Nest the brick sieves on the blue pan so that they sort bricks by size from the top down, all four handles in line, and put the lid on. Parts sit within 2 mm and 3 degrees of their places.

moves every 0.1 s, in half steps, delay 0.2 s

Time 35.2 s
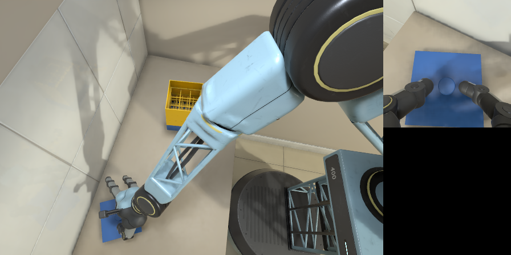C564 R451694259449585486474500597040t500466676i530624658m500530678r470624657e540537297

Rt500503500m500497500
Rt500506500m500493500
Rt500509500m500490500
Rt500506500m500495500
Rt500504500m500495500
Rt500501500
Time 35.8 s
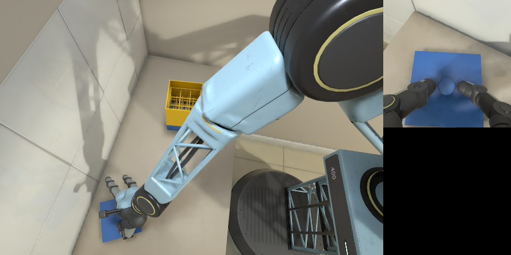C564 R451694259449585486474500597030t500471676i530623659m500525678r470625657e540537297

Rt500503499i500501499m500493498r500498502
Rt500508497i500497502m500487495r500494505
Rt500511496i500493506m500483493r500493506
Ri500491507r500492506
R501492502t500511496i500493505r500492506
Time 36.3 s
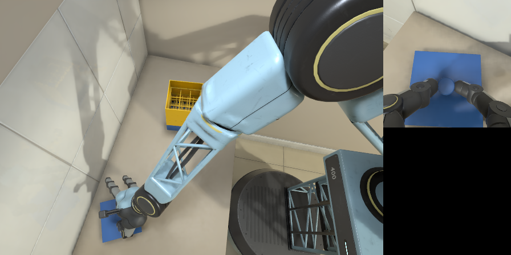C564 R451694259449585486474500597022t500475675i530620661m500520677r470622659e540537297

R504478505t500511497i500494504r500492506
R508454517i500493504r500492505
R517428535502502499500i500493505r500492505
R529412553502504499500i500492504r500492505
